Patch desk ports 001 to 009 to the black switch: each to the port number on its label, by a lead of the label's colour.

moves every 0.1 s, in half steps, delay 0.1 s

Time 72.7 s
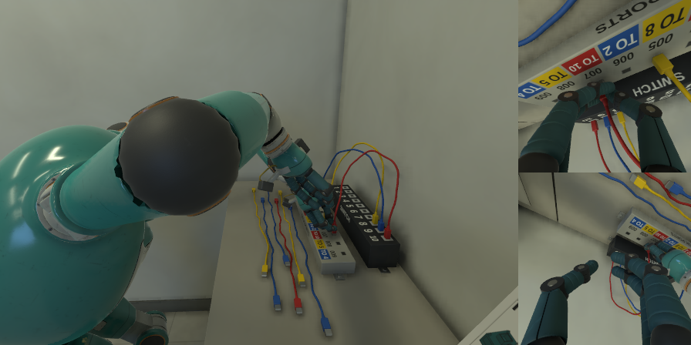C519 R533562385561579510455524586018t500482645i512517646m488517646e487515305 L551601430560580501535472589000t500509644i512506640m488487646e472531485

L501522501
L501526501
L501530501
L503528503500500503500
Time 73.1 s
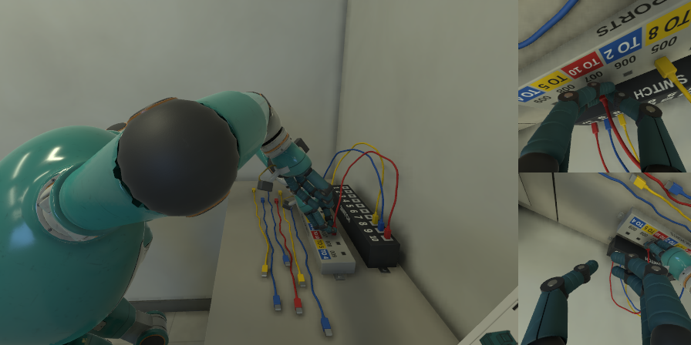C519 R533562385561579510455524586018t500482645i512517646m488517646e487516305 L552603430561579501535472590000t500509644i512506640m488487646e472532485

L503528503t500471481m500529486
hold
L503524503
L501518501
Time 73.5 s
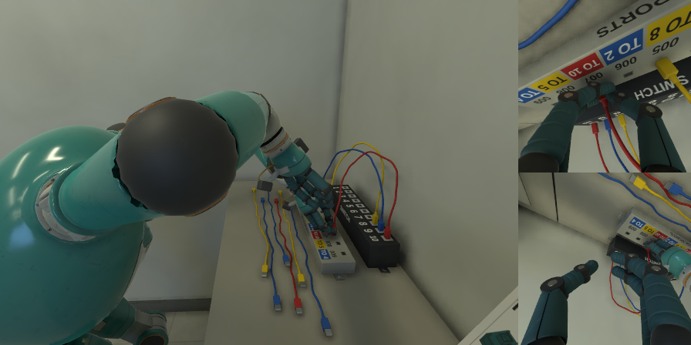C519 R533562385561579510455524586018t500482645i512517646m488517646e487516305 L552603430561579501535472590000t500509643i512506640m488487646e472532485

L501512501
L500506500
L500502500
L500498500
